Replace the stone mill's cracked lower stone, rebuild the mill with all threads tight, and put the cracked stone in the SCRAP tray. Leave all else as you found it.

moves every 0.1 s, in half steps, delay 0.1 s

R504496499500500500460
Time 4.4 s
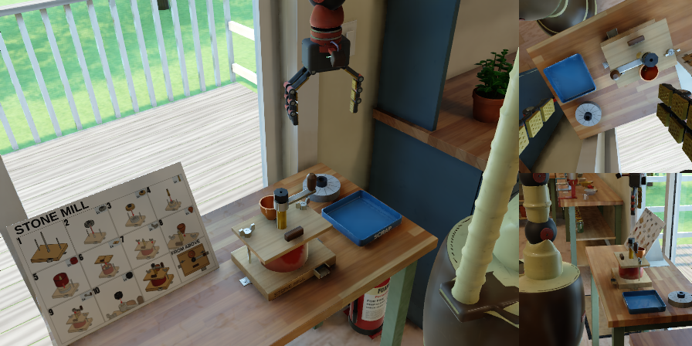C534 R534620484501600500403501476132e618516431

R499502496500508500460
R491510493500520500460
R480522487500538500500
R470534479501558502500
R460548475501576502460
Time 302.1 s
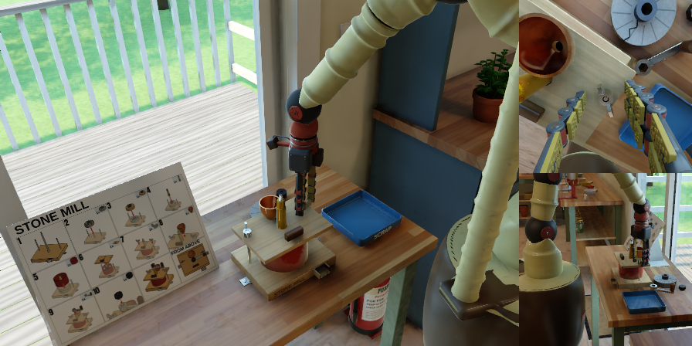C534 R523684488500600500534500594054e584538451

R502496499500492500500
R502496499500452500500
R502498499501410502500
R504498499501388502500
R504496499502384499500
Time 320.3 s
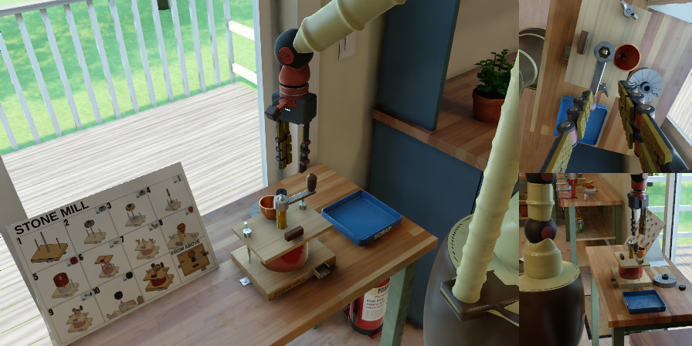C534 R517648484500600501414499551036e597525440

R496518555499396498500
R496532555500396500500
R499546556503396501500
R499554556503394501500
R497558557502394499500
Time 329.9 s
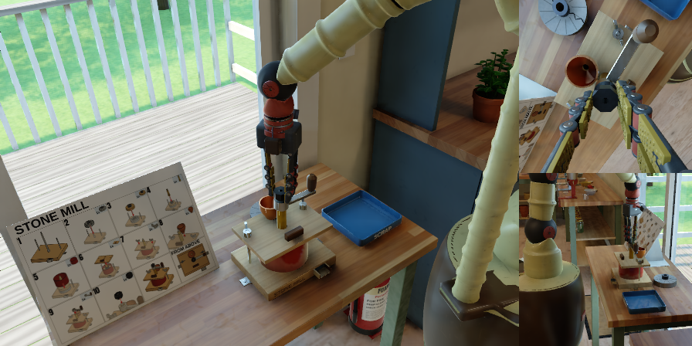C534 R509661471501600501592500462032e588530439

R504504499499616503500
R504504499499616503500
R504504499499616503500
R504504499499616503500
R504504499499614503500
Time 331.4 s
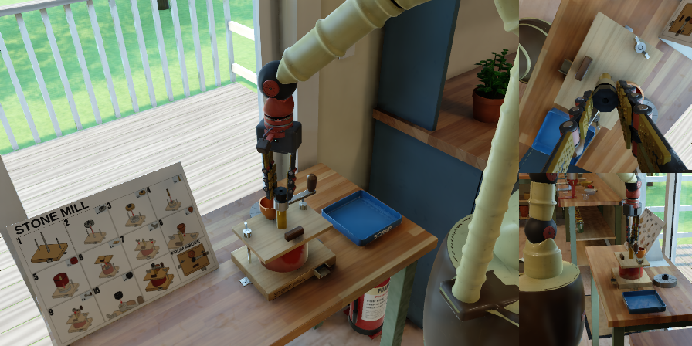C534 R509661471500600500408501539032e587530439

R503504497500616500500
R503504497500616500500
R503504497500616500500
R503504497500608500500
R504500499500570500500
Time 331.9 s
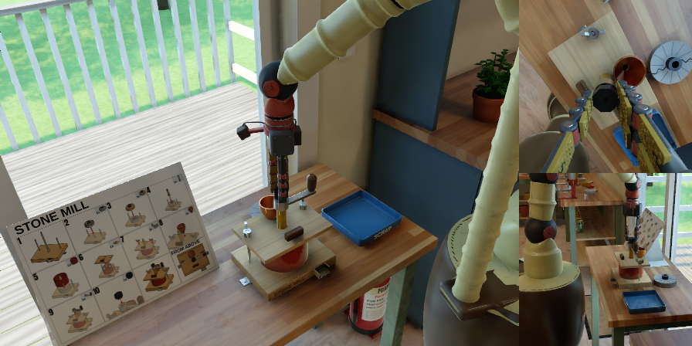C534 R509661471500600500498500600032e588530439

R504496499
R503492497
R503490497
R503488497
hold
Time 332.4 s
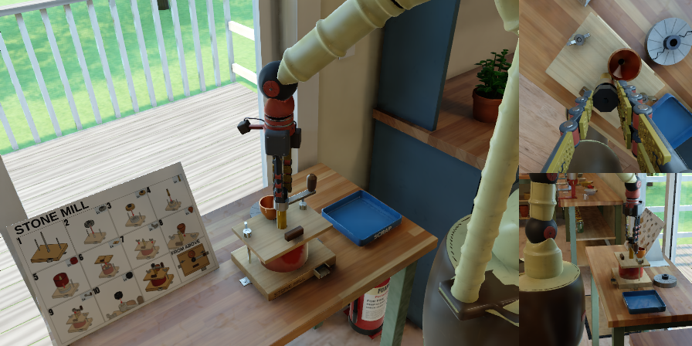C534 R509661471500600500518500598032e588530439

hold
R504492499
R504496499500500500514
hold
hold
hold
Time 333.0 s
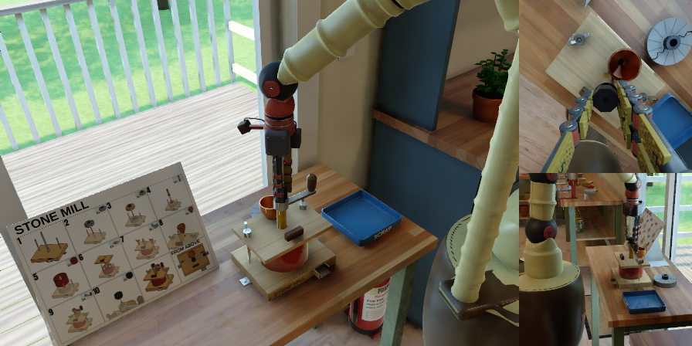C534 R509661471500600500518500598032e588530439

hold
hold
hold
hold
R501498497500492500500
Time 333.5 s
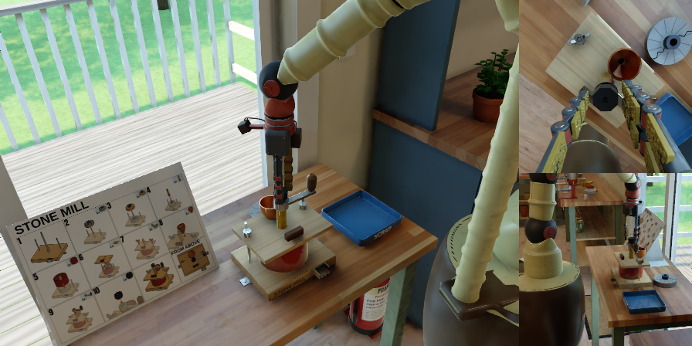C534 R509661471500600500518500598046e588530439

R503498497500454500500
R504496499500412500500
R504496499500390500500
R502496499501386502500
R502498499501384502500
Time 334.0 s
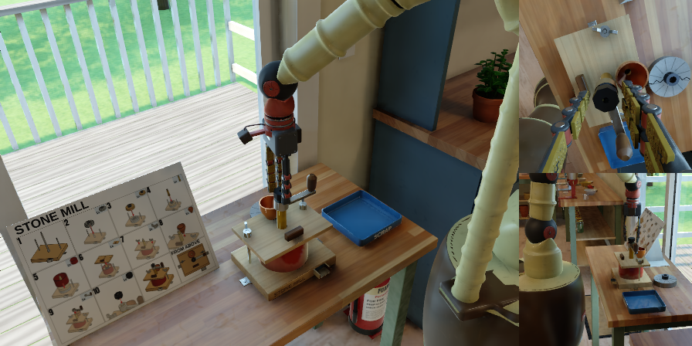C534 R509661471500600500456500590046e588530439

R504496499502384499500
R504496499502384499500
R501496497500386500500
R502496499500386500500
R504496499500386500500
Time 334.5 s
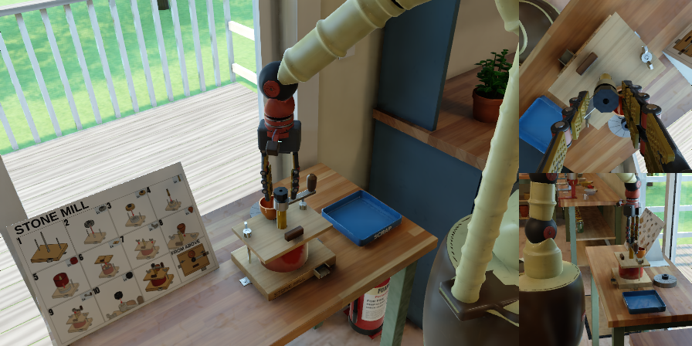C534 R509661471500600500401500516046e588530439

R504496499500384500500
R504498499502384499500
R502498499502386499500
R501496497500386500500
R501496497500384500500
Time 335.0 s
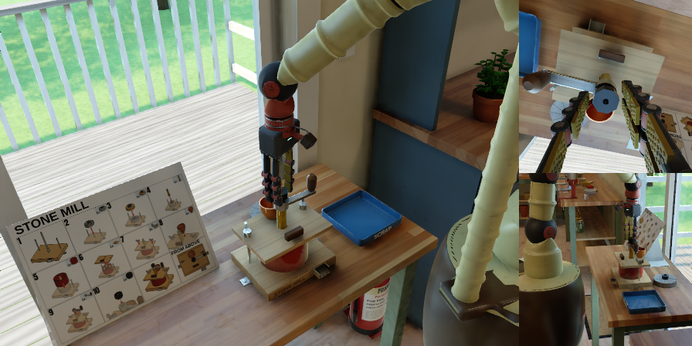C534 R509661471500600500438501422046e588530439

R504496499500384500500
R504496499500386500500
R504496499501386502500
R502496499501386502500
R504496499502384499500
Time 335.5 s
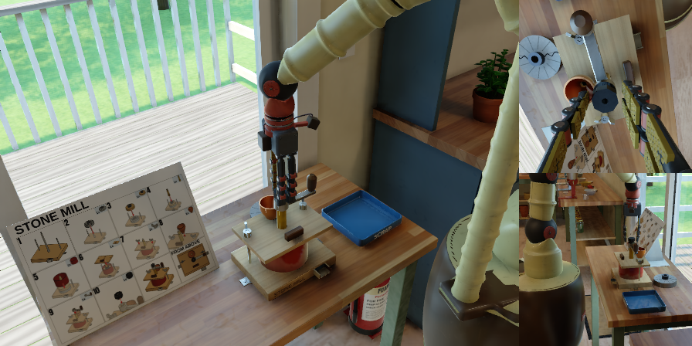C534 R509661471500600500537500407046e588530439

R502496499502384499500
R501498497500386500500
R501498497500386500500
R504496499501386502500
R504496499501384502500
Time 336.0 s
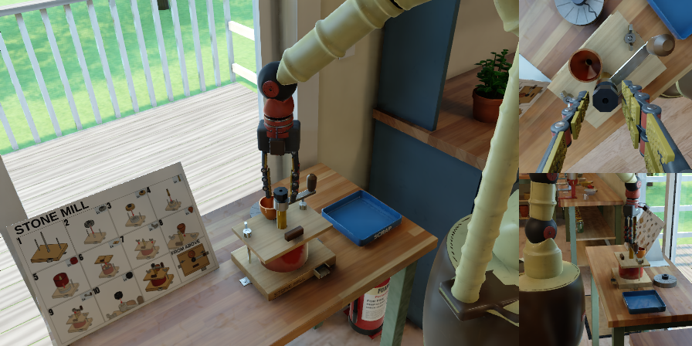C534 R508661471501600500600499498046e588530439

R504496499500392500474
R504496499502432499500
hold
R501496497500496500500
hold
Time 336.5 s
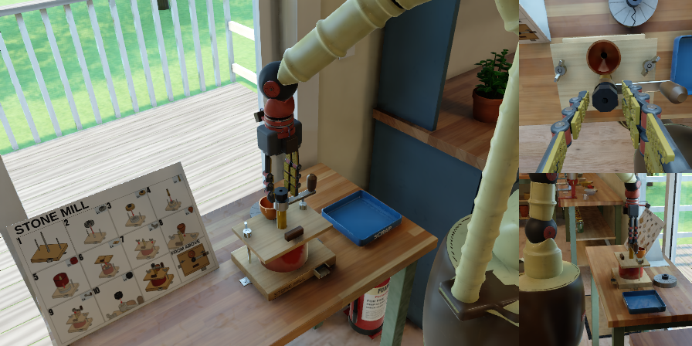C534 R509661471500600500583499556046e588530439

hold
hold
hold
hold
hold
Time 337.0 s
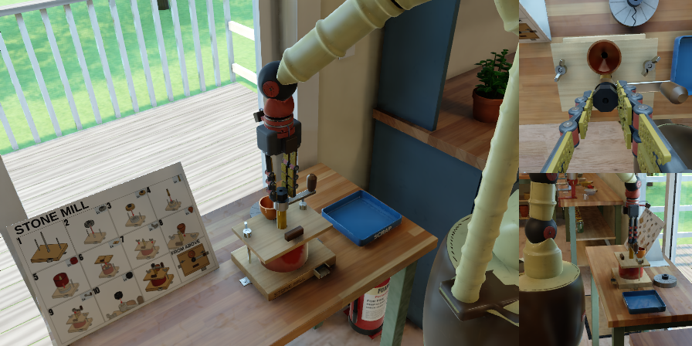C534 R509661471500600500582500557033e588530439

hold
hold
R504498499500548500500
R504498499500594500500
R504498499500614500500
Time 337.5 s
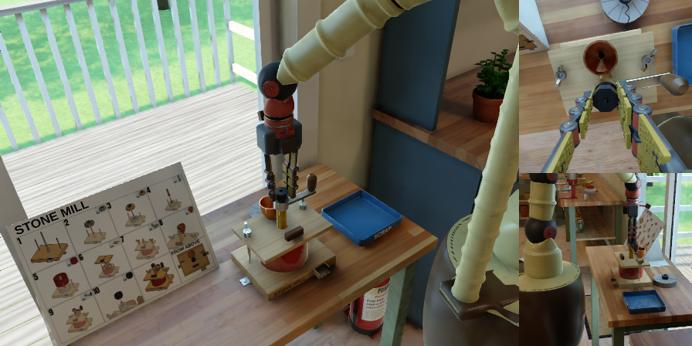C534 R509661471500600500593500536032e588530439

R504498499500614500500
R504498499500616500500
R504498499501616502500
R504498499499614503500
R504498499499614503500
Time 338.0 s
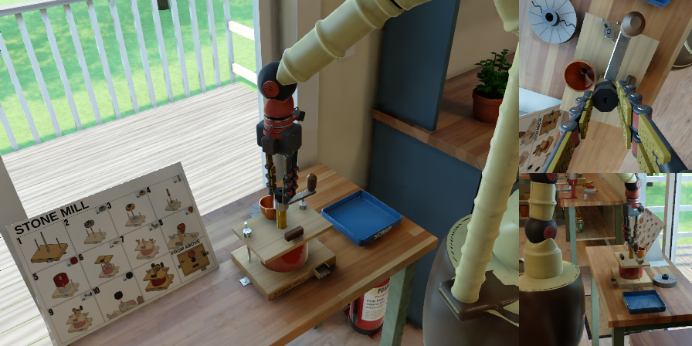C534 R508661471501600500578500437032e588530439

R504498499501616502500
R504498499501616502500
R504498499501616502500
R504498499501614502500
R504498499501614502500
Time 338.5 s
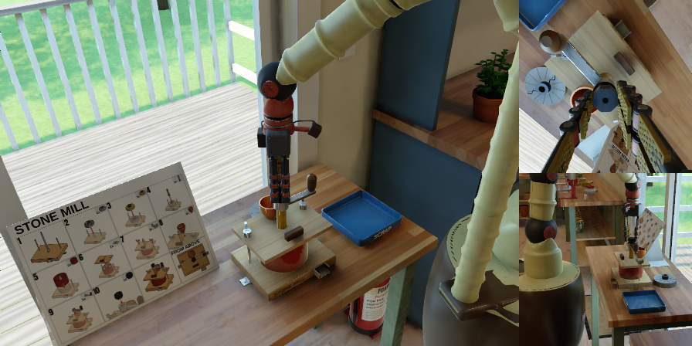C534 R508661471501600500483500401032e588530439

R504498499501616502500
R504498499501616502500
R504498499501616502500
R504498499501614502500
R503498497501614502500
